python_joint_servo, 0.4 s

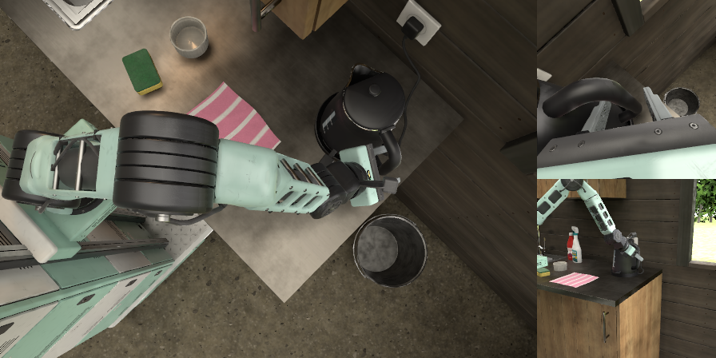R joints 53 40 5 113 137 28 -146, 692 -538 1040, 74 -30 -60, -50 -85 -19, 58. Torso joints 766. Camera 415 -462 1878, 9 9 -99, 71 -70 0
arm.servo_j([0.921, 0.693, 0.088, 1.964, 2.390, 0.492, -2.553])
arm.gripper.move(0.058)
torso.move(0.766)

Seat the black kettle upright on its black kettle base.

arm.servo_j([1.020, 0.514, 0.128, 2.133, 2.292, 0.497, -2.500])
